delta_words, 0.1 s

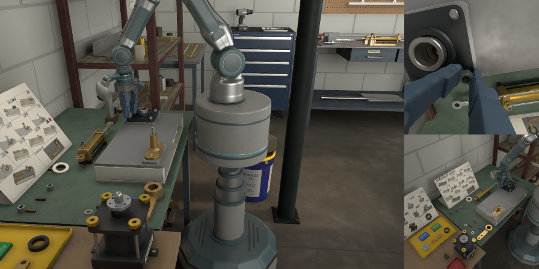R -314 509 1336, 1 100 -1, -52 0 -85, 18. Base. Camera 1441, 0 41 91, 100 0 0

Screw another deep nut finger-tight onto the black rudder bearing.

R left 2 down 1 away 2 tipaway 1 cw 28 close 18 B500500500
